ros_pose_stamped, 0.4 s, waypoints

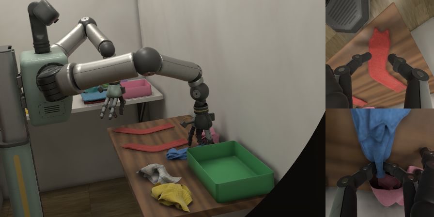R 619 -257 18, 1 0 -100, -18 98 0, 3, tips 0 -12 143, 23 79 145, 0 8 144, -23 78 145. L 363 194 92, 0 -1 -100, 72 70 -1, 30, tips 0 25 145, 23 -103 129, 0 -23 147, -23 -100 131. Base. Camera -3 -1859 686, 27 92 -27, 95 -30 -9
right_pose: {position: {x: 0.6194, y: -0.2568, z: 0.0183}, orientation: {x: -0.090, y: 0.996, z: 0.000, w: 0.007}}
right_gripper: {position: 0.0025}
right_thumb: {thumb_x: 0.0000, thumb_y: -0.0122, thumb_z: 0.1435}
right_index: {index_x: 0.0230, index_y: 0.0789, index_z: 0.1448}
right_middle: {middle_x: 0.0000, middle_y: 0.0080, middle_z: 0.1444}
right_ring: {ring_x: -0.0230, ring_y: 0.0783, ring_z: 0.1448}
left_pose: {position: {x: 0.3627, y: 0.1941, z: 0.0922}, orientation: {x: -0.390, y: -0.921, z: 0.004, w: 0.000}}
left_gripper: {position: 0.0305}
left_thumb: {thumb_x: 0.0000, thumb_y: 0.0249, thumb_z: 0.1449}
left_index: {index_x: 0.0230, index_y: -0.1030, index_z: 0.1287}
left_middle: {middle_x: 0.0000, middle_y: -0.0233, middle_z: 0.1468}
left_ring: {ring_x: -0.0230, ring_y: -0.1003, ring_z: 0.1313}
base: {forward: 0.0000, left: 0.0000, turn_left: 0.000}

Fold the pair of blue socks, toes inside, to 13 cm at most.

right_pose: {position: {x: 0.6107, y: -0.2595, z: 0.0383}, orientation: {x: -0.077, y: 0.995, z: 0.005, w: 0.057}}
right_gripper: {position: 0.0000}
right_thumb: {thumb_x: 0.0000, thumb_y: -0.0062, thumb_z: 0.1413}
right_index: {index_x: 0.0230, index_y: 0.0780, index_z: 0.1453}
right_middle: {middle_x: 0.0000, middle_y: 0.0001, middle_z: 0.1413}
right_ring: {ring_x: -0.0230, ring_y: 0.0776, ring_z: 0.1448}
left_pose: {position: {x: 0.3625, y: 0.1940, z: 0.0927}, orientation: {x: -0.390, y: -0.921, z: 0.003, w: 0.000}}
left_gripper: {position: 0.0307}
left_thumb: {thumb_x: 0.0000, thumb_y: 0.0245, thumb_z: 0.1449}
left_index: {index_x: 0.0230, index_y: -0.1022, index_z: 0.1286}
left_middle: {middle_x: 0.0000, middle_y: -0.0236, middle_z: 0.1468}
left_ring: {ring_x: -0.0230, ring_y: -0.1035, ring_z: 0.1290}
base: {forward: 0.0001, left: 0.0001, turn_left: 0.000}
